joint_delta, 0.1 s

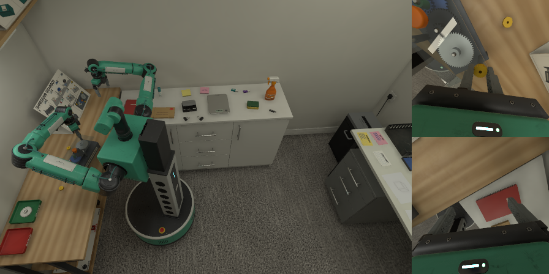R joints 114 79 -90 111 -77 111 -141, 457 -463 214, 1 0 -100, -8 -100 0, 110. L joints 118 5 -105 97 117 -76 137, 483 -94 145, 1 0 -100, 80 -60 0, 26. Torso joints 519. Base. Camera -552 720 1406, 13 -60 -79, -98 -20 0

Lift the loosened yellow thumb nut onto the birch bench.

L511503517487514476481474 B500500500
